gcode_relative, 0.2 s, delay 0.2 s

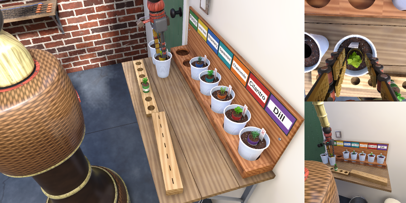R 643 58 143, 9 -1 -100, -19 -98 -1, 39. Base. Camera 168 -741 722, 32 64 -70, 86 -50 -6

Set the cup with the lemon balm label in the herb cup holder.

G91 G1 X0.9 Y-0.8 Z3.9 A-0.8 B-4.2 C3.7 S81.5
